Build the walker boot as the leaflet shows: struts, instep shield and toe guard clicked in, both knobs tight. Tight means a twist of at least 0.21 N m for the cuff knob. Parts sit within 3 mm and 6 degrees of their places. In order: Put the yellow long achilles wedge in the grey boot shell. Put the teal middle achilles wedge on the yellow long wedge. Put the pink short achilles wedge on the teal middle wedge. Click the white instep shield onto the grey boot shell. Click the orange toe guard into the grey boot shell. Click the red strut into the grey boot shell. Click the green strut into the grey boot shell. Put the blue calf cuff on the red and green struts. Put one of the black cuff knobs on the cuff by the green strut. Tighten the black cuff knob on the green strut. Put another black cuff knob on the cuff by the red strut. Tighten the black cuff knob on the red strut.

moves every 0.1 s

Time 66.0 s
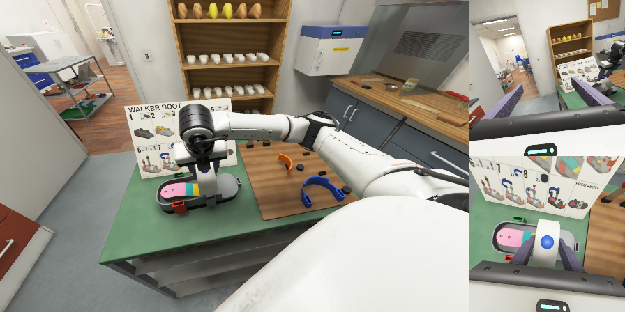C541 R474596340489591539597500526060e552550333 L377536233493507600600506507128e422594153 E465542

R500503501
R501505501
R501506500
R501505500
R500505500
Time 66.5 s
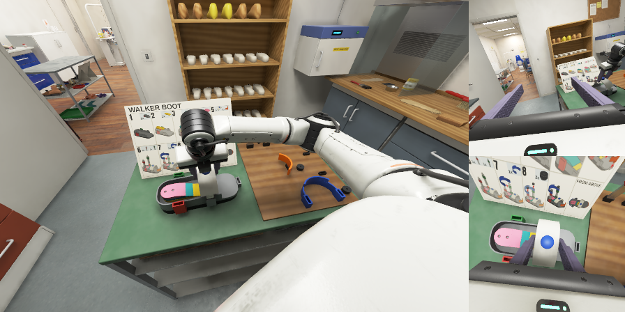C541 R474598340490591539597500526060e552551333 L377536233493507600600506507128e422594153 E465542

R500505500
R500505500
R500505500
R500506500
R500506500
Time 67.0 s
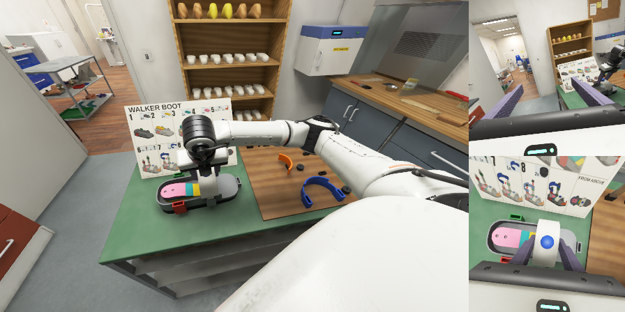C541 R474601340489591539597500526060e553553333 L377536233493507600600506507128e422594153 E465542

R500505500
R500505500
R500506500
R500507500
R500509500
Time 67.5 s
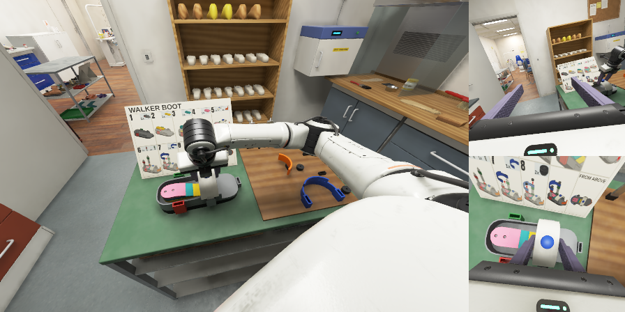C541 R474603341489591540597500526060e553554333 L377536233493507600600506507128e421594153 E465542

R500512500
R500514500
R500501501500500500500
hold
hold
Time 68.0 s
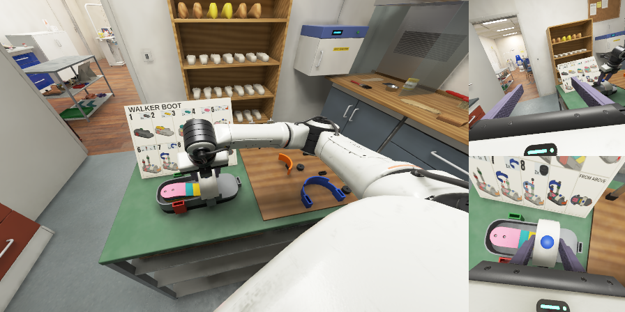C541 R474603340489591540597500526060e553554332 L377536233493507600600506507128e422594153 E465542

hold
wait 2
R500499500
R500497500
hold
hold
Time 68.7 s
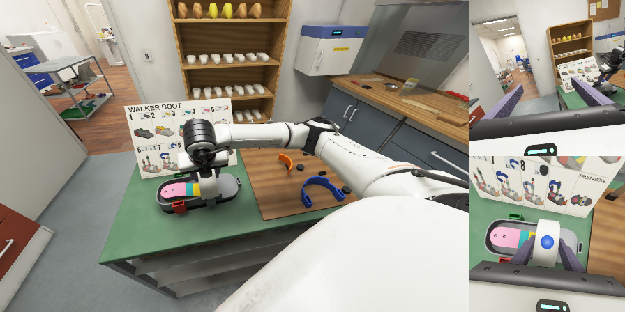C541 R474603340489591540597500526060e553554332 L377536233493507600600506507128e422594153 E465542

hold
R500497500500500500500
hold
R500498499
hold
hold
R500499500500500500500
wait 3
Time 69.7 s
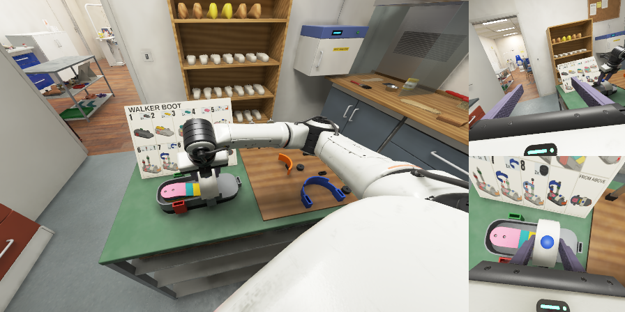C541 R474603341490591540597500526060e553554332 L377536233493507600600506507128e421594153 E465542

R500500500
hold
hold
hold
R500499500500500500512
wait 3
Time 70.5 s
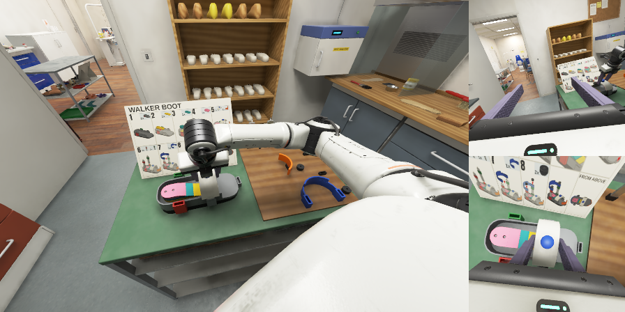C541 R474603341489591540596500526067e553554332 L377536233493507600600506507128e421594153 E465542

R500500499
hold
hold
R500495499
R500486499
R501475500499500500500e498483504
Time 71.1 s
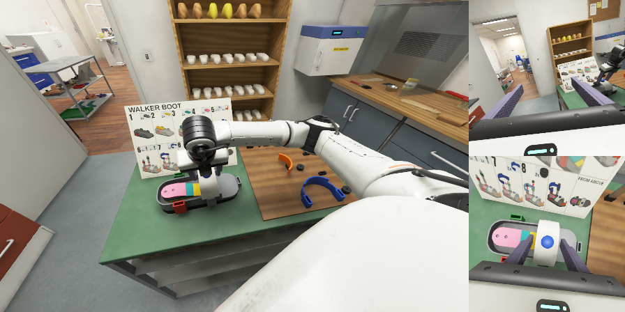C541 R474600340489591540597500526072e553552333 L377536233493507600600506507128e422594153 E465542

R503466501e500471506
R516463506498500502500e521464505
R536468513496500504500e548473499
R551477518496500504500e564485491
R558487521497500503500
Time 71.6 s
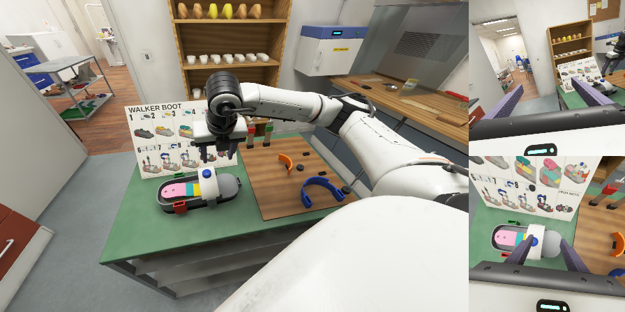C541 R488583345485592536596505526072e570539333 L377537233493507600600506506128e422595153 E465542

R560494522498501500500
R560497522499502498500
R561500522501502496500
R562504523502502495500
R560511523502502495500
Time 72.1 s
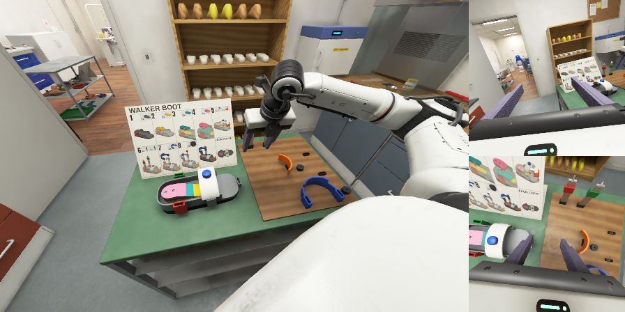C541 R521583358489593536597502524072e600536319 L377537233493507600600506506128e422595153 E465542

R558518522502503496500
R556525521
R553531520501501499500
R546532517502501500500
R539531514e515494478
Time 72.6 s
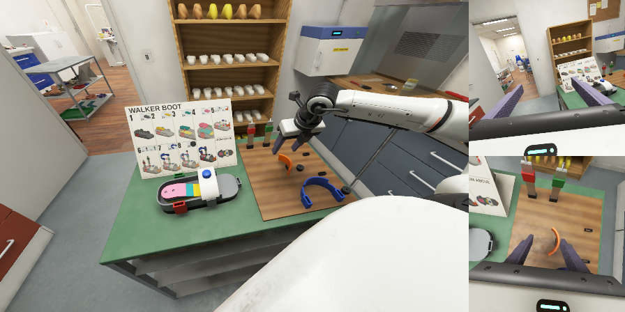C541 R550597369493592539598498521072e617530301 L377537233493507600600506507128e422595153 E465542

R529525511501501501500
R519517508
R510510504500500501500
hold
hold
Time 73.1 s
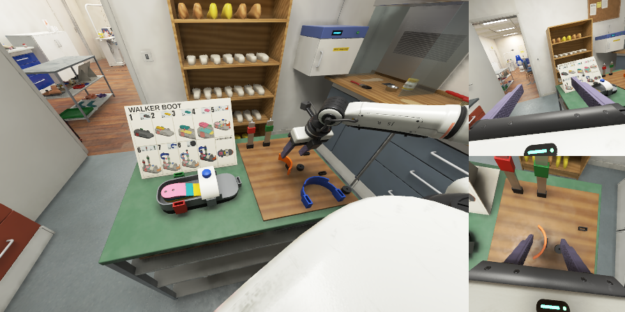C541 R560604373492592539598500521072e619528296 L377536233493507600600506507128e421594153 E465542

hold
R500500500
R500501500500500500460
R500508499500500500460
R500515499501500500460
R500521499
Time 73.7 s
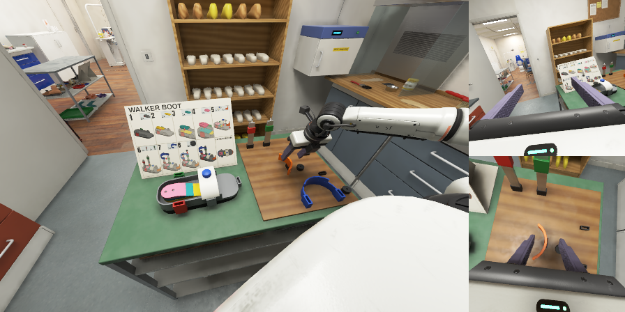C541 R560609373492591540598500520053e619529297 L377536233493507600600506507128e422594153 E465542

R500524499500501500466
R500520500
R500514500
R500507500
hold
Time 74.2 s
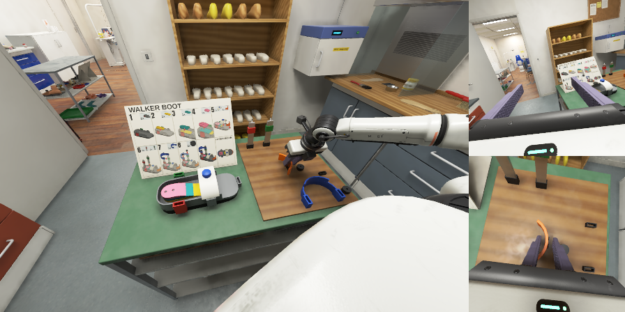C541 R559617372492591540598500520030e618530299 L377536233493507600600506507128e422594153 E465542

hold
hold
Le498503507
Le495506517
Le493508524
Le492507526
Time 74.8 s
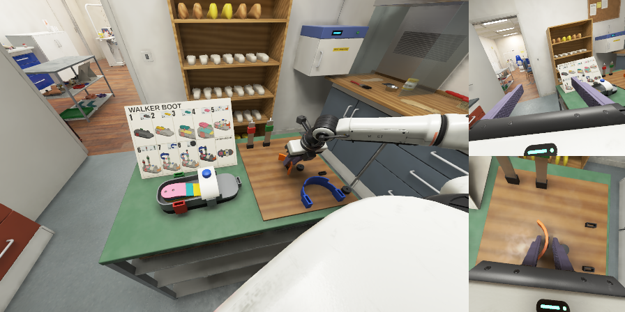C541 R559617372492591540598500520030e618530299 L377536233493507600600506507128e420597159 E465542

Le493505520
hold
hold
R500500500500500500470 L500500500500500500460
L500500500500500500460
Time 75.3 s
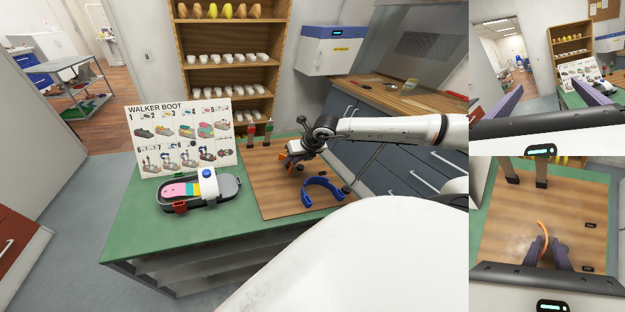C541 R559617372492591540598500520030e618530299 L377536233493507600600506507128e418598165 E465542

L500500500500500500460
hold
L500500500500500500460
L500500500500500500460
L500500500500500500460
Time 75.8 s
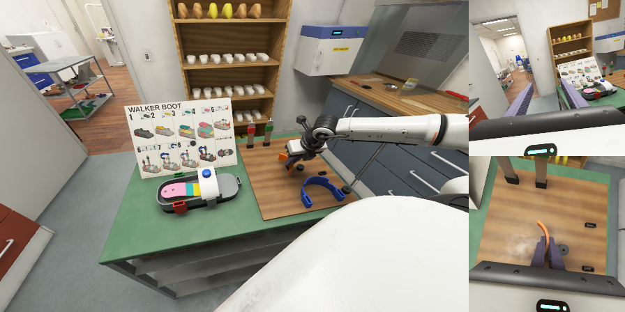C541 R559617373493591540598500519009e618530299 L377536233493507600600506507061e418598164 E465542

L500500500500500500460
L500500500500500500460
L500500500500500500460
L500500500500500500460
L500500500500500500479
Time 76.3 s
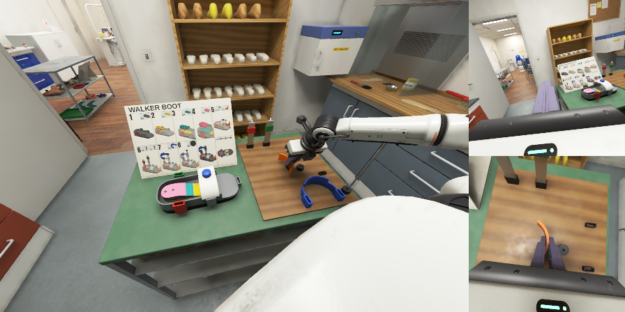C541 R559617373492591540598500519009e618530299 L377536233493507600600506507000e418598164 E465542

hold
R500493500 L501501502497500500500
R500484499 L503503505493500501500
R499469499 L506506509487499501500
R498455498 L509510513481498502500
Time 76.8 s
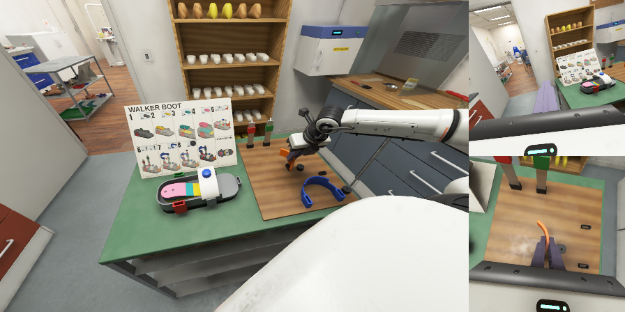C541 R559607372492591540598500520009e619529297 L379538237492521597599508507000e414594161 E465542

R493444497 L512513518475498503500
R488439495 L515514522472499503500
R480444491499499499500 L516514523473499502500
R474455489 L516513523476499502500e462431489
R471464488 L517512523478499503500
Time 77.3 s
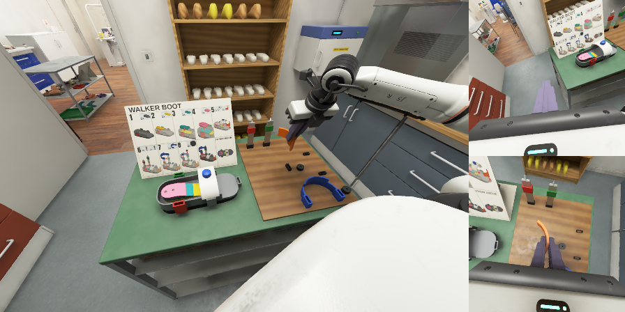C541 R551580368492591540598499521009e618529300 L386545247488561578599514504000e394564149 E465542

R469476488499499499500 L517510523481500503500
R469488487 L516509522485500502500
R468494487500499501500 L515508522487500501500e498408503
R467496487500499501500 L517508524488501501500e503412520
R459506484499498501500 L523510535489502500500e502421543
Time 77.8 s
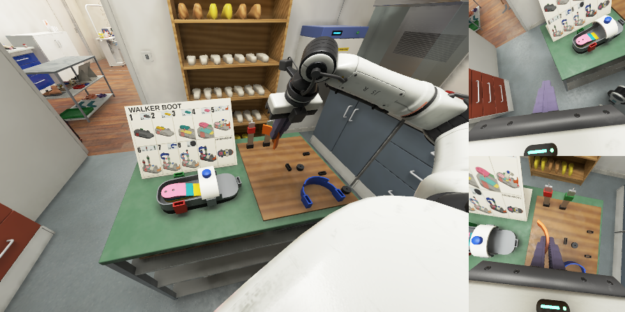C541 R534573361492592539598499522009e607534312 L395551259484582556598519499000e389513151 E465542

R450519480499497502500e470509527 L530512547490503500500e503430564
R449534480e470512524 L536514554493505499500e505447571
R454544482501498501500 L538513556498506498500e505467568
R462549483 L537518556504506496500e504484560
R470546487501499501500 L535524555507506495500e501498554
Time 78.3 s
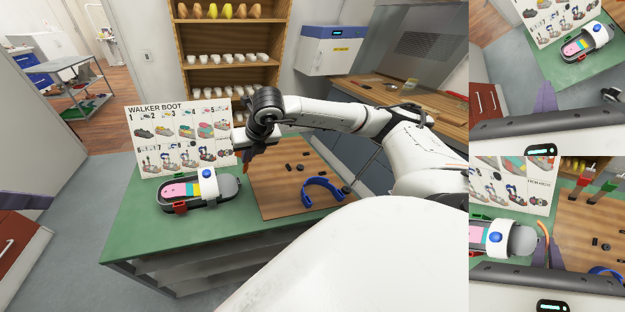C541 R508594350490592539597500525009e590542325 L414561290491587548598516489000e391487187 E465542

R479537491 L533531551509506495500e496513550
R487525495501499500500 L531535549510505495500e496518547
R493513497 L529538546510505494500e497522545
R498504499500500500500 L527538542510505494500e489541540
L523535535508505494500e483556530
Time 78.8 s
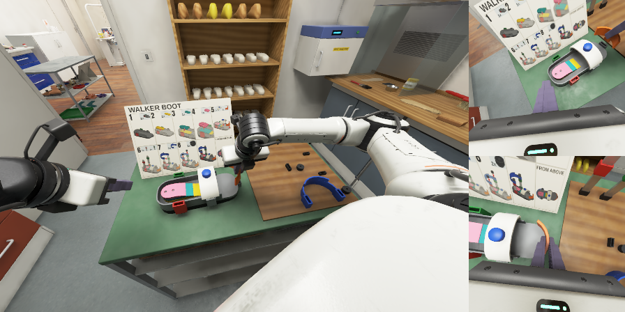C541 R503603348489591540597500526009e584547327 L429579312502580560598511483000e389498213 E465542

L512521520505503496500e487541514
L502505507503501498500e494515501
hold
hold
L499500501
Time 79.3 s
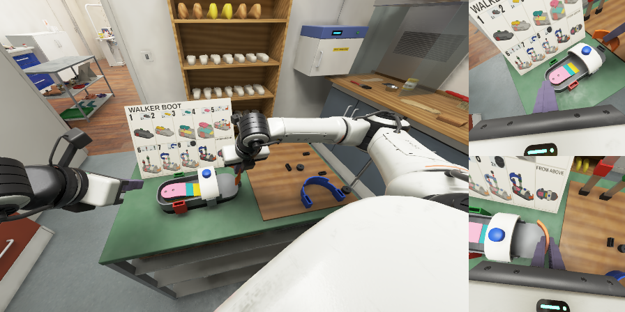C541 R503603348489591540597500526009e585547327 L432584317506577563598508481000e386508217 E465542

hold
R500501500 L500501500
R500503500 L499502500
R500505501 L499503500
R499506501
R499505501499501500500
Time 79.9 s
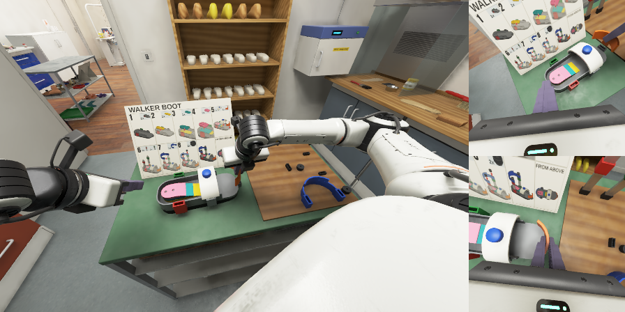C541 R503605348489591540597500526009e585548327 L432585317507577563598508481000e386509217 E465542

hold
R500500500500500500500
hold
hold
R500496500 L500496500
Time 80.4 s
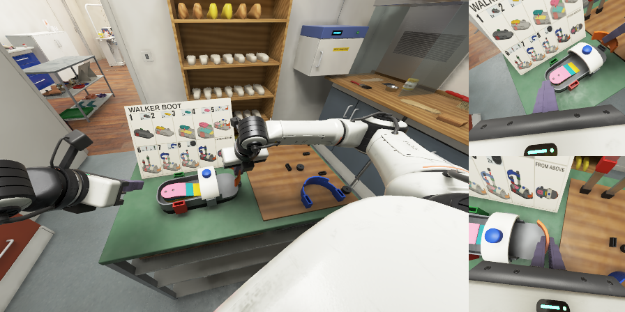C541 R503606349490591539597500525009e584548327 L432585317506577563598508481000e386509217 E465542

R500493500 L500492499
L500490499
L500492500
R500500500 L500495501
hold
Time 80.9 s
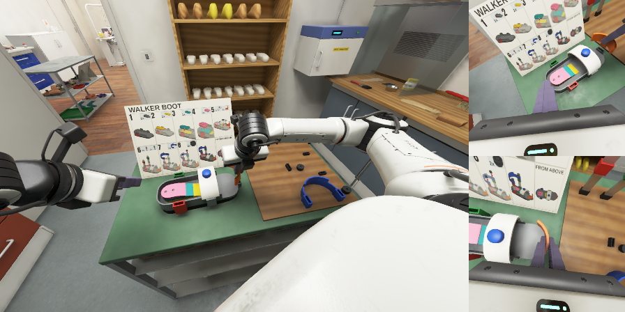C541 R503604349490591539597500525009e584548327 L432582317507577563598508481000e386506216 E465542

hold
hold
R500501500 L500501500
R500503500500501500500 L501503500
R500505500 L501505500
R500506500500502499500 L501506500501500500500
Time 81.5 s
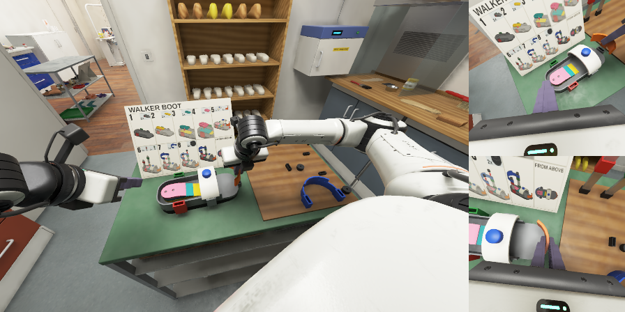C541 R503605349490591539597500524009e584548327 L432583317506577563598508481000e386507216 E465542

R500505499 L500506501
R500505500 L500505501
R500505500 L501504501500500499500
R500506500
hold
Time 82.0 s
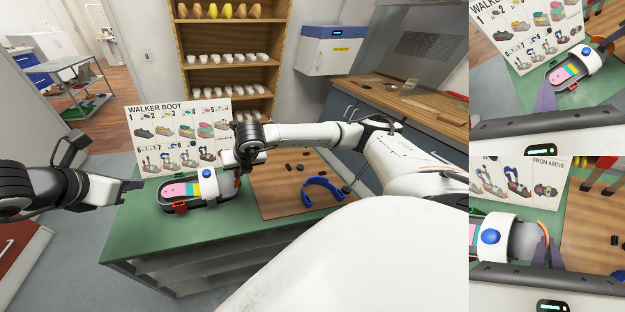C541 R503608349491591540597499523009e583549327 L432585318507577564598507481000e386508217 E465542

R500502500500501500500
hold
hold
hold
R500495500 L500496500
R500490500 L500492500
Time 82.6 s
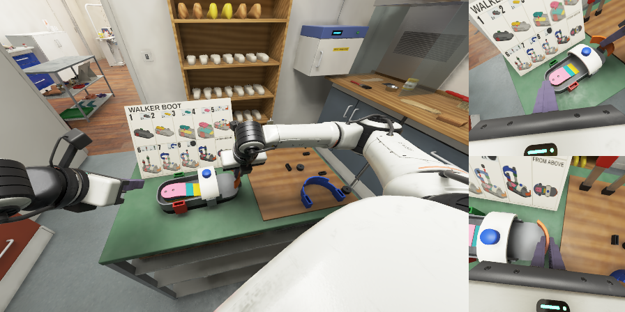C541 R503608348492591540597499522009e583549327 L432584318507577564598507481000e386508217 E465542

R501488500 L500490499
R500490500 L500492500
R500494500 L500495500
hold
R500500500
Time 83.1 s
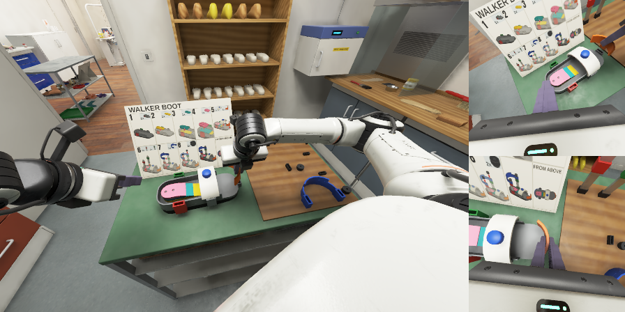C541 R503604348492591540597499522009e583548327 L432581318507577564598507481000e386506216 E465542

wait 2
R500502500 L500502500
R500504500 L500504500
R500506500 L500506500500501500500
R499506500 L501506501
R499505500 L500505501
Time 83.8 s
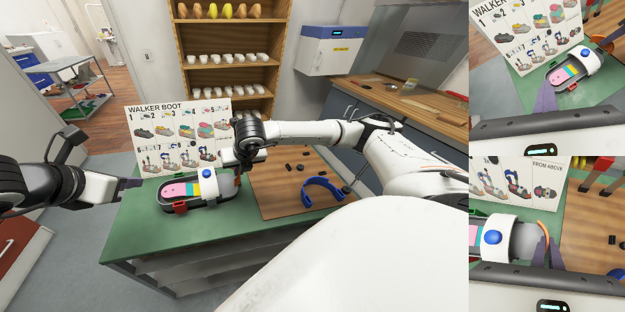C541 R503606348492591540597499522009e583549327 L432583318508577564598507480000e386507216 E465542

R500505500 L500505501
R500505500 L500504501
R500505500
hold
hold
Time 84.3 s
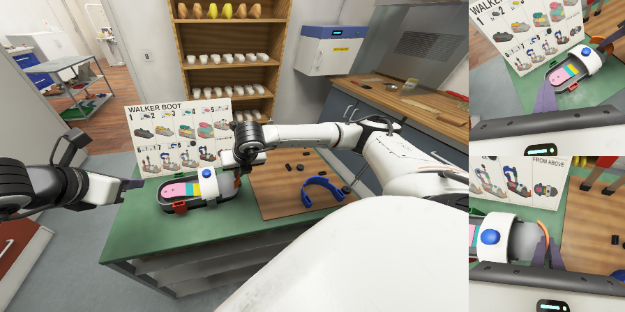C541 R502609348492591540597499522009e583550327 L432584318508577564598507480000e386508217 E465542

hold
R500495500 L500496499
R500491500 L500492499
R501489500 L500491500
R500490500 L500492500
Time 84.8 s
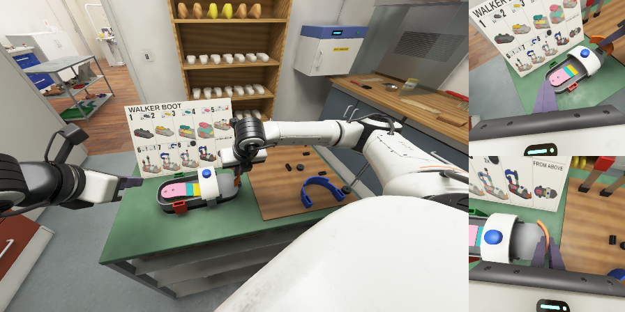C541 R502606348492591540597499522009e583549327 L432582318508577564598507480000e386506216 E465542

R500494500 L500495500
L500498500
R500500500
hold
hold
R500502500 L501503500501500499500
